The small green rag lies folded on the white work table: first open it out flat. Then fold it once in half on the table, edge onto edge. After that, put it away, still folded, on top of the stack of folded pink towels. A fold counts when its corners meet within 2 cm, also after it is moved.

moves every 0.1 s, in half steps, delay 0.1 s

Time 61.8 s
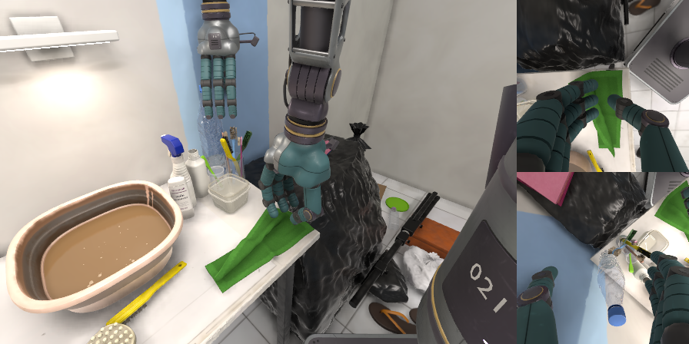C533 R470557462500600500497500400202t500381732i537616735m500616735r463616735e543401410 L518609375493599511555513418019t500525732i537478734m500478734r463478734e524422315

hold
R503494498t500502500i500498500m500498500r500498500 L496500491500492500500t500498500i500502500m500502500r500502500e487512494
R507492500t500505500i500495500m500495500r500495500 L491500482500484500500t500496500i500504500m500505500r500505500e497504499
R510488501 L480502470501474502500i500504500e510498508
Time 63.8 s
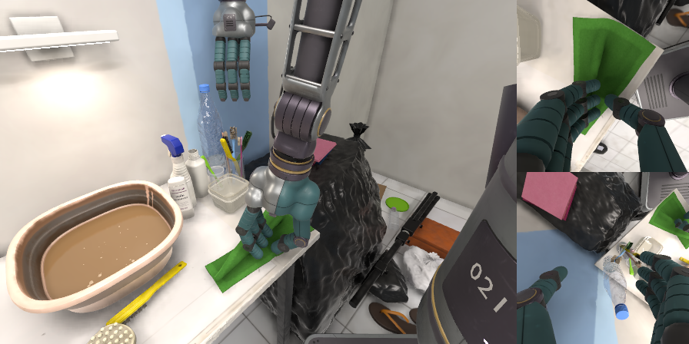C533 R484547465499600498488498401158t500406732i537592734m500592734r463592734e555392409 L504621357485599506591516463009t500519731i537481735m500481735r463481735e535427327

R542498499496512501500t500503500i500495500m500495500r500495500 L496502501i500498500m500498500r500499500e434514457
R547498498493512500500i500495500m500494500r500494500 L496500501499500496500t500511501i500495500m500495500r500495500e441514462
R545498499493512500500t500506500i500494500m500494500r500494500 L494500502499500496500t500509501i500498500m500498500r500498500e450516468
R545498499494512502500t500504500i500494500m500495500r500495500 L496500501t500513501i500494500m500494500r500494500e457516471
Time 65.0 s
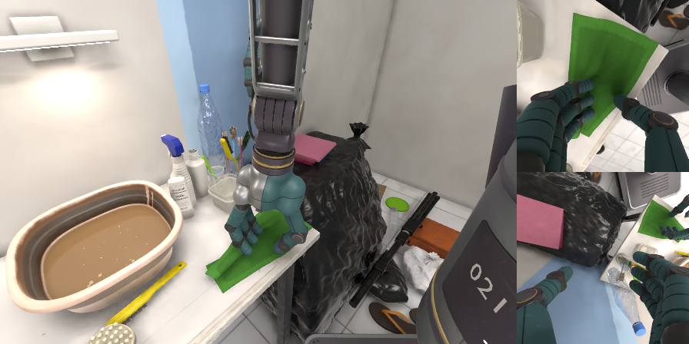C533 R510548464495599488463486408128t500420732i537576735m500576735r463576735e569387411 L500620359492600503592509463045t500540731i537467735m500467735r463467735e515431312

R544502495494510502500t500508500i500495500m500495500r500495500 L497502499502500499500t500511502i500495500m500495500r500495500
R542504491496510501500t500507500i500495500m500495500r500495500 L497502499499500498500t500510501i500495500m500495500r500495500
R539506486496510501500t500507500i500495500m500495500r500495500 L497502499t500510501i500495500m500495500r500495500
R536508481497510502500t500503500i500495500m500495500r500495500 L497502499t500510501i500495500m500495500r500496500
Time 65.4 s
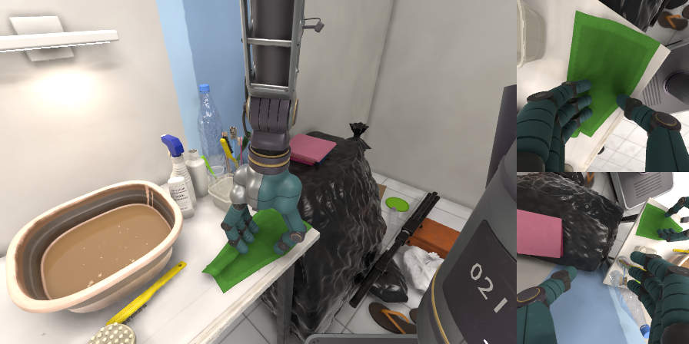C533 R518549464492599485458483411115t500427732i537571735m500571735r463571735e572386411 L499620360493600503592507463056t500546732i537462735m500462735r463462735e512432309

R535512480495508503500t500504500i500495500m500495500r500495500 L497502499t500509501i500495500m500495500r500495500
R533514474494508502500t500504500i500495500m500495500r500495500 L497502499502500499500t500509501i500496500m500496500r500496500
R531514475496508501500t500505500i500495500m500495500r500495500 L497502499t500509501i500495500m500495500r500495500
R530514473497508502500t500505500i500495500m500495500r500495500 L496502498r500496500
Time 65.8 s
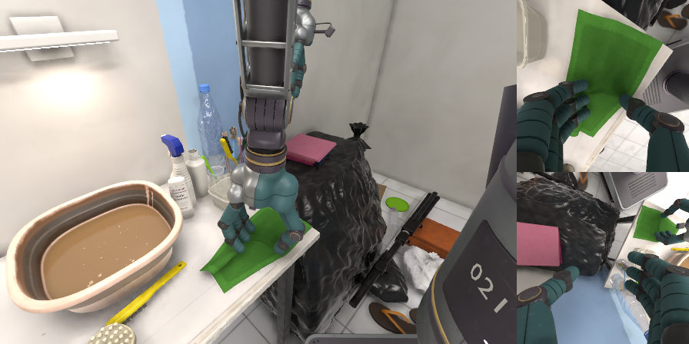C533 R524552460490598482452479415105t500432732i537565735m500565735r463565735e576386411 L498620360494600502592506462068t500552732i537456735m500456735r463456735e510433307

R533514474497506502500t500505500i500495500m500495500r500495500 L497502499t500508501i500495500m500495500r500495500
R536516474495506503500t500505500i500495500m500495500r500495500 L497502499i500496500m500496500r500496500
R533514474495506503500t500505500i500495500m500495500r500495500 L497502499t500508501i500495500m500495500r500495500
R531514475495508503500t500505500i500495500m500495500r500495500 L497502499500500500500t500507500i500496500m500496500r500496500
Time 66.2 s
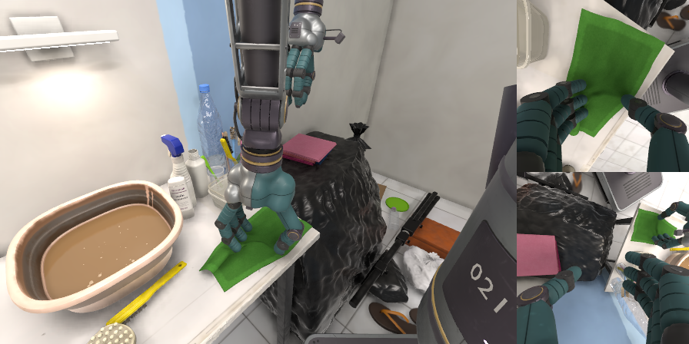C533 R531556455487597480449476418094t500437732i537560735m500560735r463560735e579385411 L496620361495600502593506463077t500557732i537451735m500451735r463451735e509434306

R531514475497508502500t500505500i500495500m500495500r500495500 L497502499t500507500i500496500m500495500r500495500
R531514475496508501500t500505500i500495500m500495500r500495500 L494502499t500507500i500496500m500496500r500495500
R533514474497508502500t500505500i500495500m500495500r500495500 L494502499t500507500i500495500m500495500r500493500
R533514474495508503500t500505500i500495500m500495500r500495500 L497500499t500507500i500495500m500495500r500492500
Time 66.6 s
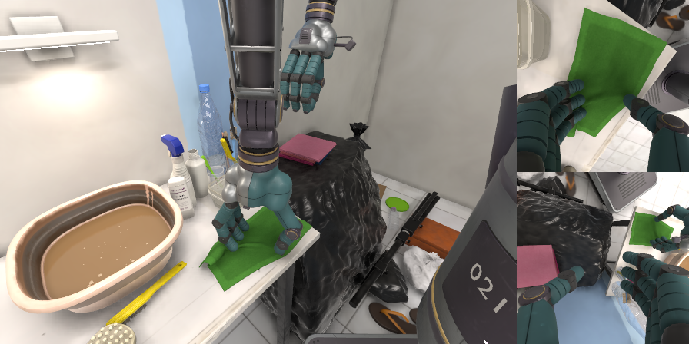C533 R536560450484596478444473421084t500442732i537554735m500554735r463554735e582385412 L495620361496600502593504463088t500562732i537447735m500446735r463447735e507436304

R533516474495508503500t500505500i500495500m500495500r500495500 L497500499t500506500i500495500m500495500r500492500
R531516475497506502500t500505500i500495500m500495500r500495500 L497500499501502502500t500506500i500495500m500496500r500496500
R533516474497506502500t500505500i500495500m500495500r500495500 L496500501t500507500i500495500m500495500r500496500
R532514472495508503500t500505500i500495500m500495500r500495500 L496500498i500495500m500495500
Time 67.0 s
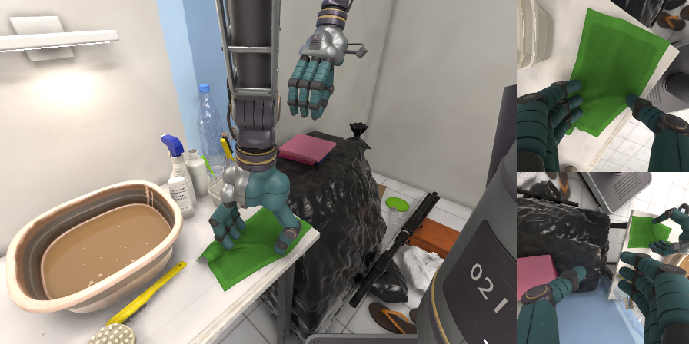C533 R543564445481595477441470425073t500447732i537549735m500549735r463549735e585385413 L494620362496600502593505462098t500568732i537441735m500441735r463439735e506436304

R533514474495508503500t500505500i500495500m500495500r500495500 L496500498t500506500i500495500m500495500r500496500
R533514474497508502500t500506500i500495500m500495500r500495500 L497500499i500496500m500496500r500496500
R533514474497506502500t500506500i500495500m500495500r500495500 L496500501t500505500i500495500m500495500r500495500
R533516474497508502500t500506500i500495500m500495500r500495500 L496500501500500500500t500505500i500496500r500496500
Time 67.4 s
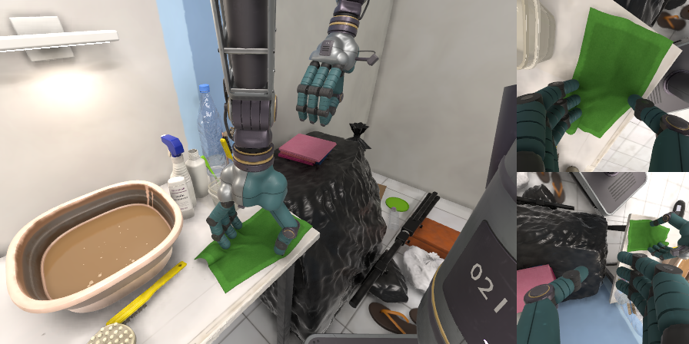C533 R549568440478594475437467429062t500453732i537543735m500543735r463543735e588386415 L493621362496600502592504462108t500572731i537436735m500436735r463435735e505437303

R531516475495508503500t500502500i500499500m500499500r500499500 L496500501t500505500i500495500m500495500r500496500
R531516475496508505500t500508498i500496499m500496499r500496499 L497500499t500505500i500496500m500496500r500496500
R533514474498506504500t500502500i500498500m500498500r500498500 L497498499i500495500m500495500r500495500
R535514472498508504500t500505499i500497500m500497500r500497500 L497498499t500505501i500495500m500495500r500495500
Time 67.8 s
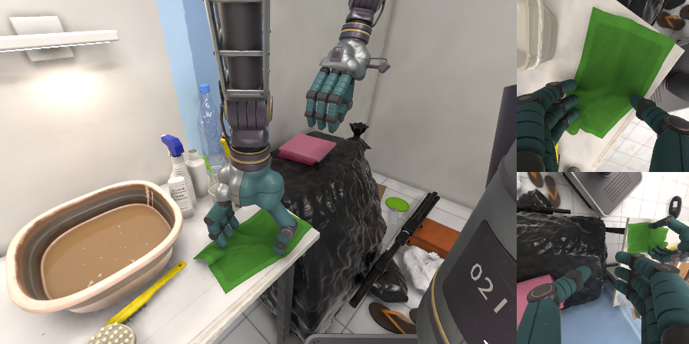C533 R556572434474593474434463434050t500460731i537538734m500538734r463538734e593388417 L491621362497600501592503462119t500577731i537430735m500430735r463430735e504439302

R533514474497508502500t500499500i500500501m500500501r500500501 L496498501r500496500
R531516475495508503500t500499500 L496498501t500506501i500496500m500495500r500496500
R531516475495506503500i500501500m500501500r500501500 L496498501t500505500i500496500r500496500
R530514476498506504500 L496498501t500506500i500495500m500495500r500495500
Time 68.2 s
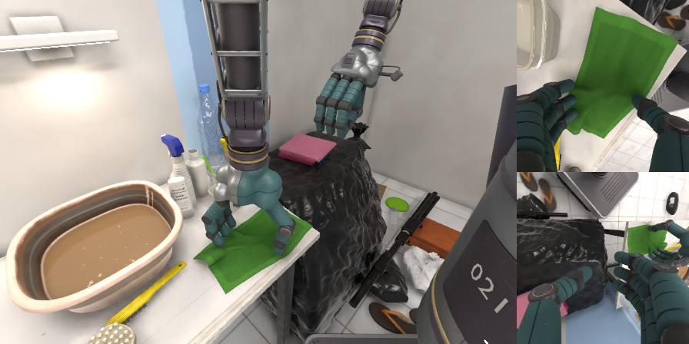C533 R561576430471592474432461438048t500461731i537537735m500537735r463537735e596390419 L490621363497600501593503462127t500581732i537426735m500426735r463426735e503439302

R525510479499506503500 L496500501t500504500
R518506483498504501500 L496498501t500506500i500495500m500495500r500495500
R514504488498502501500 L497498499
hold
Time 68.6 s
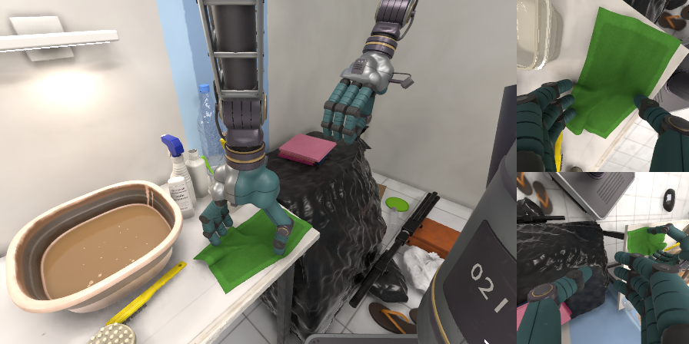C533 R566579426468591473430458442049t500460731i537538735m500538735r463538735e600392421 L489621363497600501593503462137t500586732i537421735m500421735r463421735e503440301

Lt500502500
Lt500500499
hold
Lt500499500
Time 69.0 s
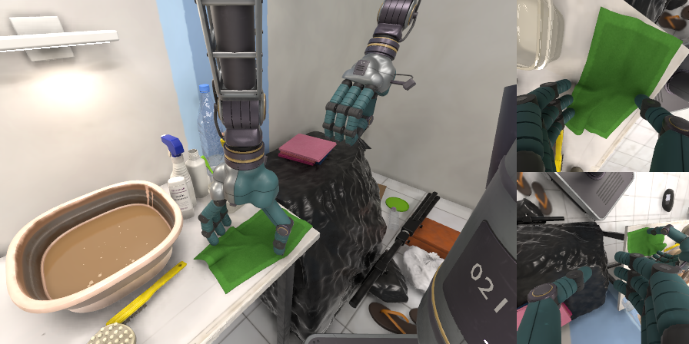C533 R566579426467591473430458442049t500460731i537538735m500538735r463538735e600392422 L489621363497600501593503462141t500588731i537419735m500419735r463419735e503440301

L502498499t500498500
R503496498 Lt500497500
R505494497
R502494496500502500500 Lt500496500
hold
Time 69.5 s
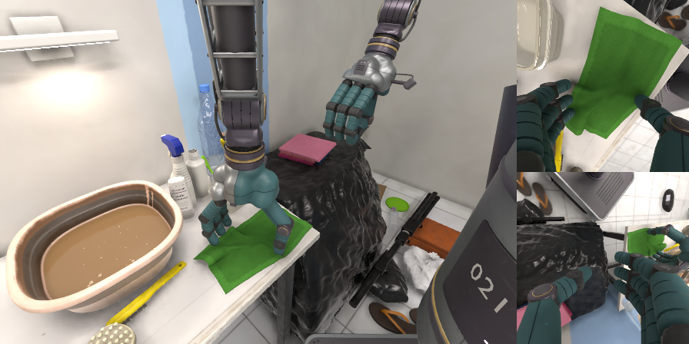C533 R567579426467591473430458442049t500460731i537538735m500538735r463538735e601392422 L489621363497600501593503462139t500586731i537419735m500419735r463419735e503440301

hold
Lt500497501
R503496498 L501494497t500497501
L501490497
L502480496t500497501
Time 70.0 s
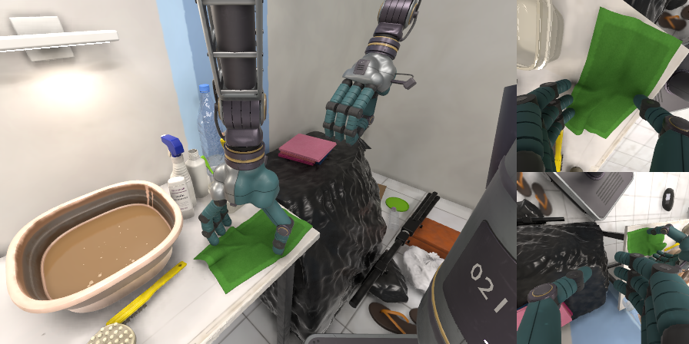C533 R567579426467591473430458443049t500460731i537538735m500538735r463538735e600392422 L489620363497600501593504462137t500584732i537419735m500419735r463419735e503440301

L508472495t500499500
L511464491500500500500t500501500
L515460486
L513460484
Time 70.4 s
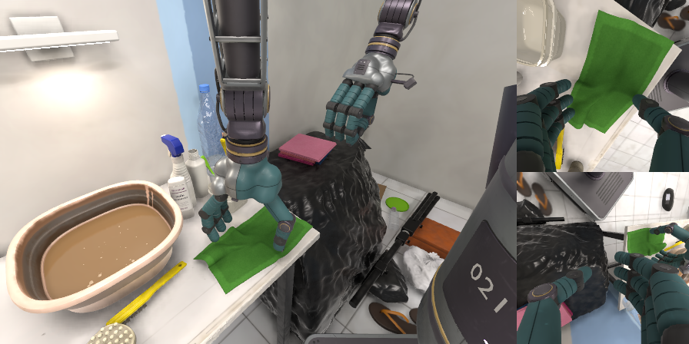C533 R567579426467591473430458443049t500460731i537538735m500538735r463538735e601392421 L490615362496600502593504462136t500583732i537419735m500419735r463419735e504435300

L515466486
L510478489
hold
hold
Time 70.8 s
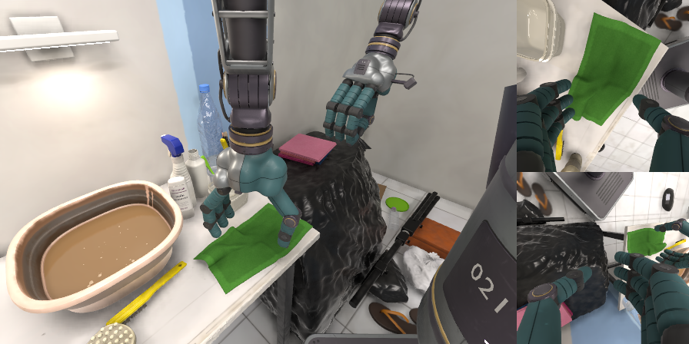C533 R567579426467591473430458443049t500460731i537538735m500538735r463538735e601392422 L492610360496600502592505462136t500584732i537419735m500419735r463419735e506428298

hold
L502496499
Lt500497500i500502500m500502500r500502500
L499496496500506500500t500496500i500504500m500504500r500504500
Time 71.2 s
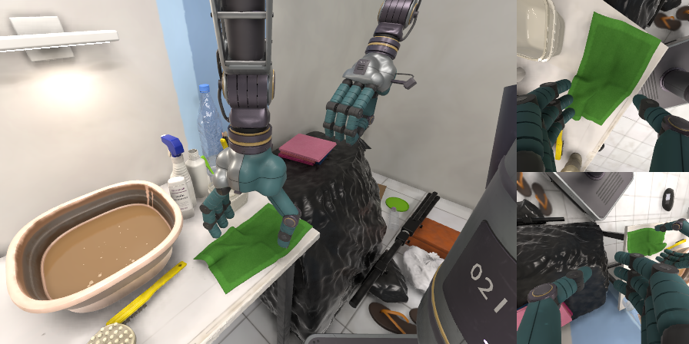C533 R567579426467591473430458442049t500460731i537538735m500538735r463538735e601392421 L492610360496600501593504462136t500583732i537419735m500419735r463419735e505429298

L496498493500512500500t500495500
L488500489500518500500i500504500m500504500r500504500e477520479
L485502488500522500500i500504500m500504500r500504500e474520474
L483502485500524500500t500498500i500504500m500504500r500504500e475520473
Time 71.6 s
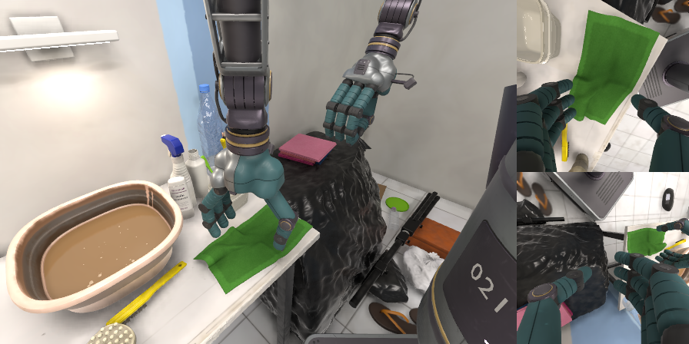C533 R567579426467591473430458443049t500460731i537538735m500538735r463538735e601392421 L490610359496600501588504453128t500579732i537423735m500423735r463423735e504430296

L487500487502526499500t500496500i500504500m500504500r500504500e479520478
L486500485500526500500t500492500i500504500m500504500r500504500
L484500487500526500500t500495500i500505500m500504500r500505500
R502498499 L484502487500526500500t500492500i500505500m500505500r500505500
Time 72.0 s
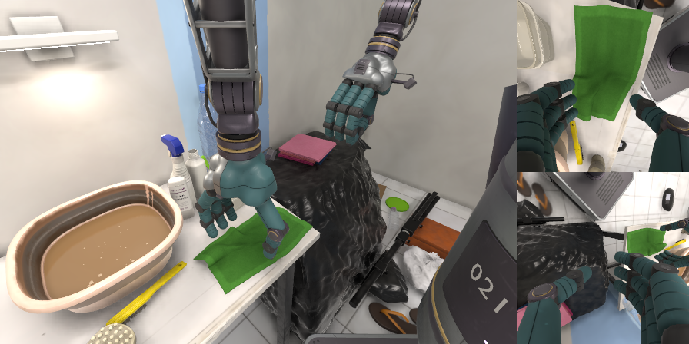C533 R567579426467591473430458443049t500460731i537538735m500538735r463538735e601392421 L487611356497600502578504438119t500575732i537427735m500427735r463427735e499432290

L484502487500524500500t500492500i500505500m500505500r500505500
L484502487500524500500t500496500i500505500m500505500r500505500
L484502487500524500500t500496500i500505500m500505500r500505500
L486502485500526500500t500496500i500505500m500505500r500505500
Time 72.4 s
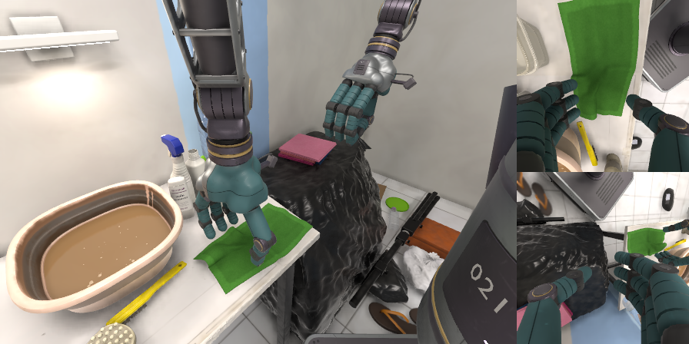C533 R567579426467591473430458443049t500460731i537538735m500538735r463538735e601392422 L483612354498600503563503423106t500568732i537434735m500434735r463434735e495436284

L486500485500526500500i500505500m500505500r500505500
L487500487500526500500t500495500i500505500m500505500r500505500
L485502488500524500500t500495500i500505500m500505500r500505500
L489502490500520500500t500497500i500502500m500502500r500502500
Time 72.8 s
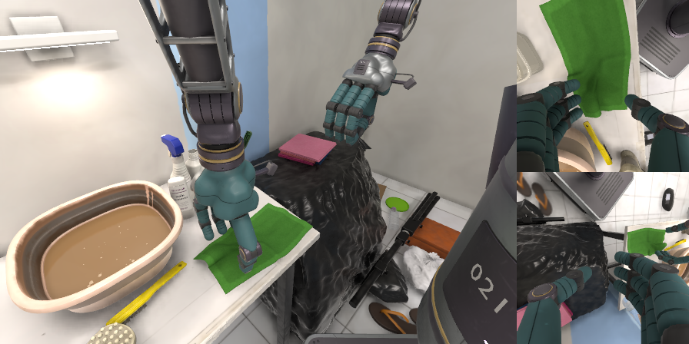C533 R567579426467591473430458443049t500460731i537538735m500538735r463538735e601392422 L480613351499600503550503413097t500564732i537439735m500438735r463439735e492438280

L490502492500514500500t500490498i500505499m500505499r500505499
L493510497t500498500i500502500m500502500r500502500
L496522501t500501500i500501500m500501500r500501500
L498530501t500503500e495534515
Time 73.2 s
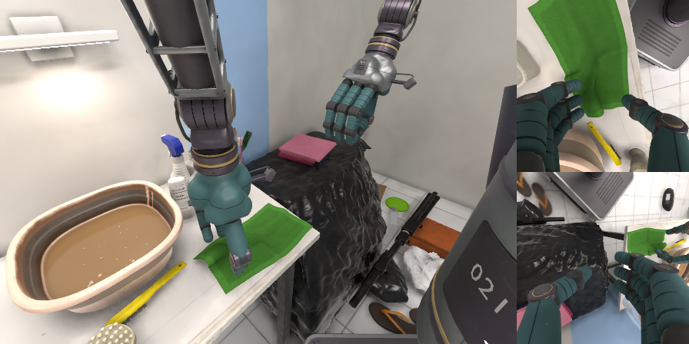C533 R567579426467591473430458443049t500460731i537538735m500538735r463538735e601392422 L478615351499600503542503409088t500558731i537443734m500442734r463443734e490440278

L498528501t500502500e496532512
L500520500e498524511
L502512496501500502500t500503500i500497500m500497500r500497500e498516508
L504504495
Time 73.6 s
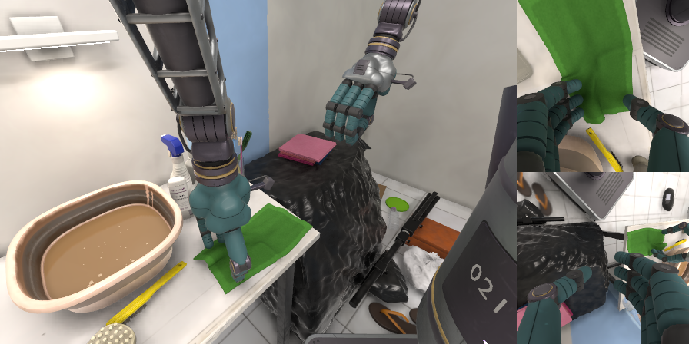C533 R567579426467591473430458442049t500460731i537538735m500538735r463538735e601392422 L477621351500600502542502409090t500561732i537442735m500442735r463442735e489446279

L504502492
L504502492t500506501i500496500m500496500r500496500
L505500489i500498500m500498500r500498500
L505500489t500511501i500495500m500495500r500495500
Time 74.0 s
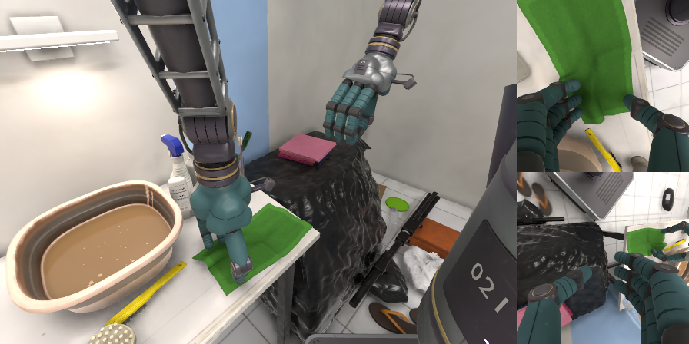C533 R567579426467591473430458443049t500460731i537538735m500538735r463538735e601392422 L478621350499600502542502409097t500563732i537438735m500438735r463438735e489446280

L505502489t500508500i500499500m500499500r500499500
L506502491t500512500i500494500m500494500r500494500
L506502491t500508500i500497500m500498500r500497500
L506500491t500512500i500493500m500493500r500493500
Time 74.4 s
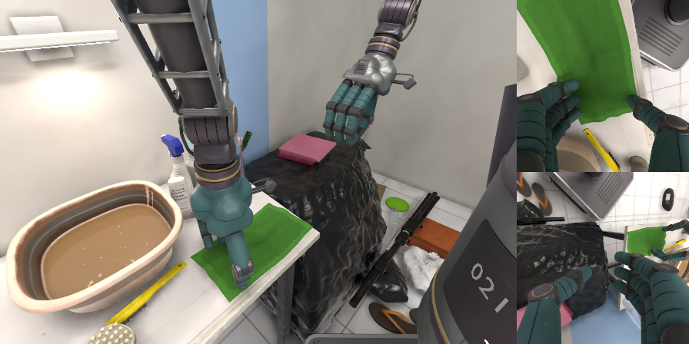C533 R567579426467591473430458443049t500460731i537538735m500538735r463538735e601392422 L478621349499600502542502409108t500570732i537435735m500434735r463435735e489445279

L504500492t500509500i500497500m500497500r500497500
L503500491501500502500t500512500i500493500m500493500r500493500
L505500489t500508500i500496500m500496500r500496500
L506500491t500510500i500493500m500493500r500493500
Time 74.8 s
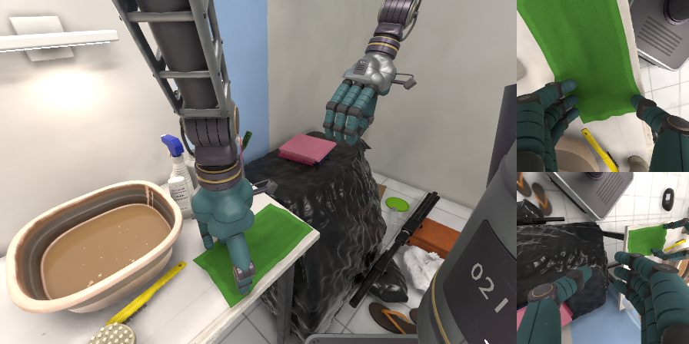C533 R567579426467591473430458443049t500460731i537538735m500538735r463538735e601392422 L479621348499600502542502409124t500581732i537429735m500428735r463428735e490444279

L504500492i500494500m500494500
Lt500505500i500494500m500496500
Li500495500
L504500495t500501500
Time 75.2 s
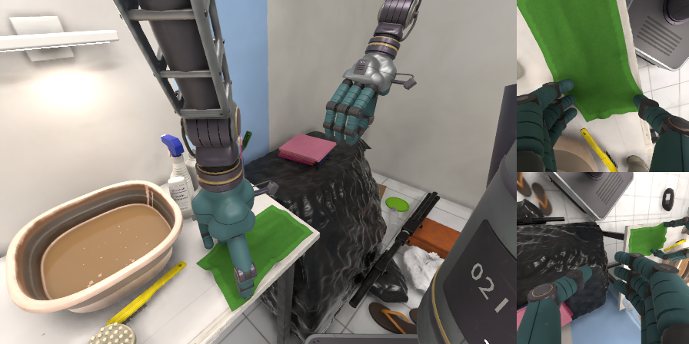C533 R567579426467591473430458443049t500460731i537538735m500538735r463538735e601392422 L479621347499600502542502409132t500584732i537424735m500424735r463424735e490444279

Lt500500499
Lt500499500
Lt500498500
L502498499t500494501i500502500m500502500r500502500
R496500493 L502494499t500490501i500504500m500504500r500504500
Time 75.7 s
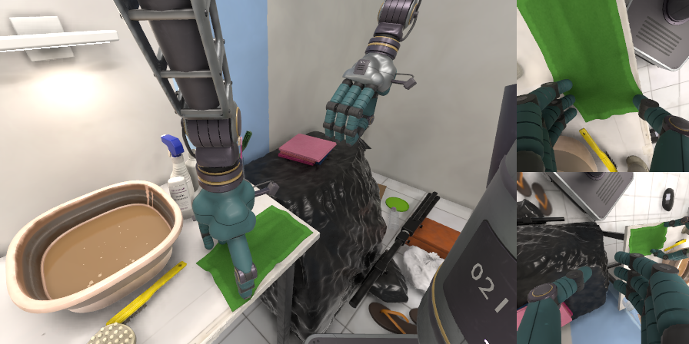C533 R567579426467591473430458443049t500460731i537538735m500538735r463538735e601392422 L479621347499600502542502409131t500583732i537421735m500424735r463424735e490444279

R488504486 L502488499t500488500i500505500m500505500r500505500
R479512475498500501500e507518514 L501476497
R469516468e518524520 L501464494500500500500t500496500
R464520464498500504500e526530526 L503446486t500506500i500498500m500496500r500496500
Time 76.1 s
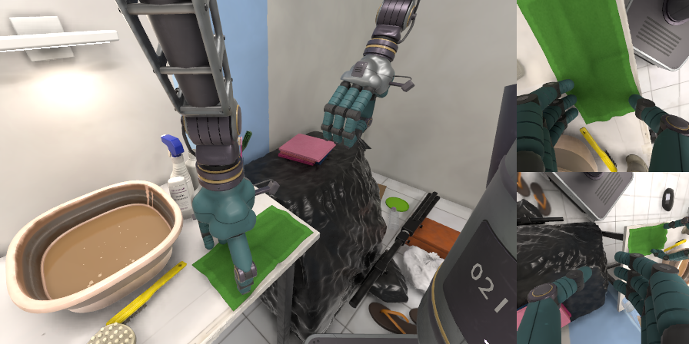C533 R564580423467590473430457443049t500460731i537538735m500538735r463538735e601393423 L479619347499600502542502409117t500573732i537426735m500428735r463428735e490442279

R462520460e530534528 L503434476
R462522460499500506500e534538530 L498418468
R459522460498500504500e537542531 L501410461499500498500r500498500
R460520461498500504500e537546531 L500406457498500497500
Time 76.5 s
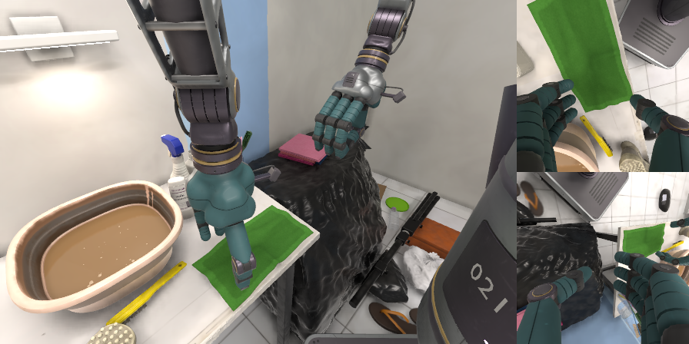C533 R556586416466590471431456443049t500460731i537538735m500538735r463538735e606399428 L479607343498600502542503409124t500578732i537424735m500425735r463425735e492432272

R460520461499500506500e533548531 L502406456
R460520461499500506500e524548532 L499406458
R460522461499500506500e512550533 L496408454495500496500
R461522463498502504500e508550531 L490416449
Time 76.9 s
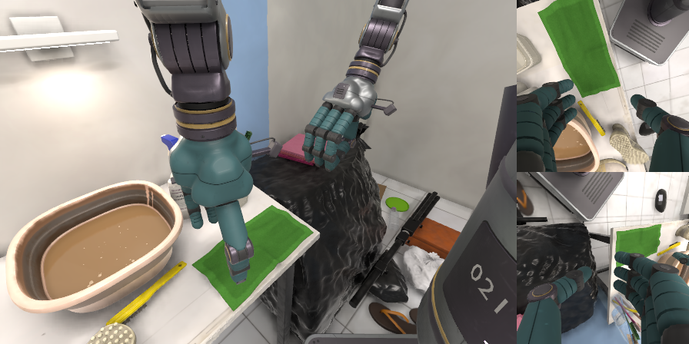C533 R548591408465588470432453444049t500460731i537538735m500538735r463538735e611407434 L479588334498600502542503409126t500578732i537424735m500424735r463424735e495417259

R462522460498502504500e511554531 L481428438
R462522460498500504500e508556531 L470440429
R464526464e501558531 L459450424
R465532468e492562532 L453456418
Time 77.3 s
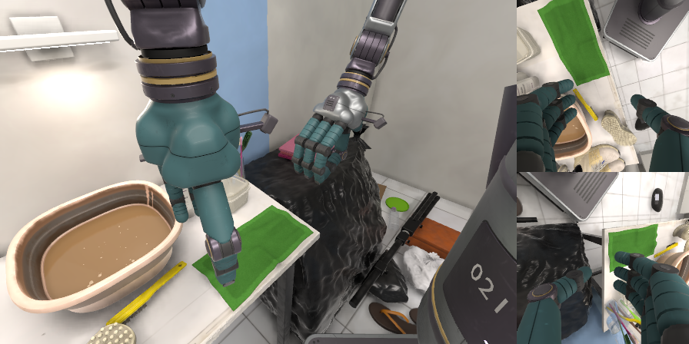C533 R539596401463587468433451445049t500460731i537538735m500538735r463538735e612417439 L475573323499600501541502409126t500578732i537424735m500424735r463424735e499407245

R466534470e489564531 L453458418
R466536470 L453456418
R469538470 L455458417
R471536471e488566525 L457458420
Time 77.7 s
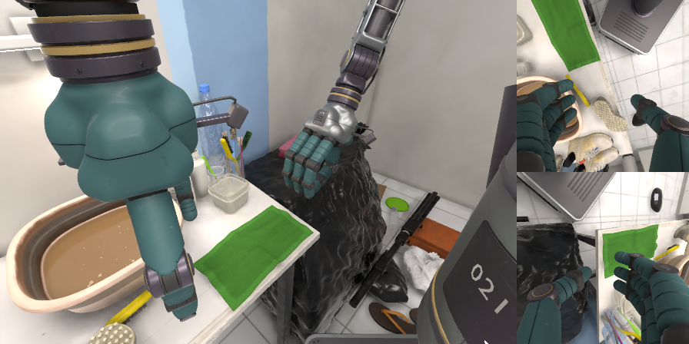C533 R532604395462587468433450445049t500460731i537538735m500538735r463538735e609429446 L466565307500600501541501409126t500578732i537424735m500424735r463424735e501403229

R475534473501500502500e493564522 L459462427
R480528477 L470470443
R483520482 L479480461
R495504496 L491488482
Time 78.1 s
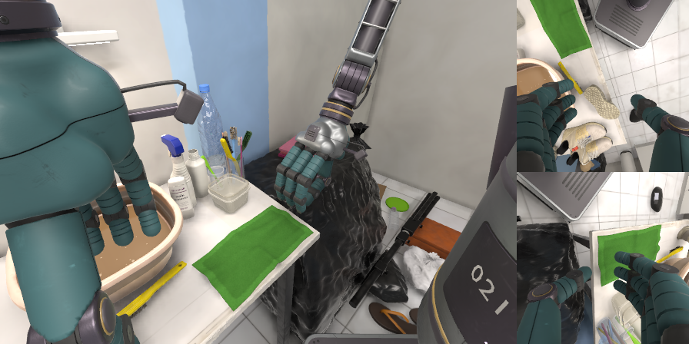C533 R526612389462587468433450445049t500460731i537538735m500538735r463538735e607441450 L458557292500600501541501409126t500578732i537424735m500424735r463424735e505401217

R501500497
hold
hold
R501508497500502500500
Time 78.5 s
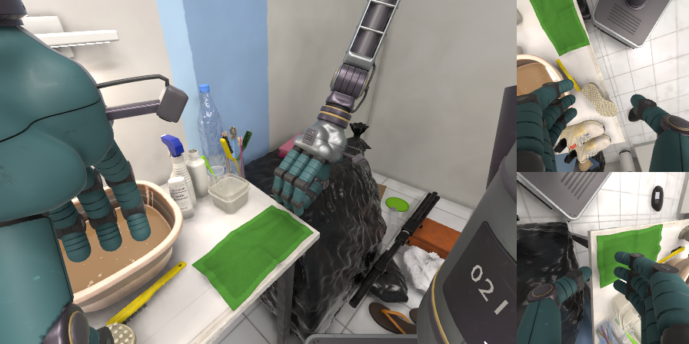C533 R525613389462587468433450445049t500460731i537538735m500538735r463538735e606443450 L456556290500600501542500409126t500578732i537424735m500424735r463424735e506400216

R497522495 L502498496
R495538492500502500500
R492544491500502500500
R494538494
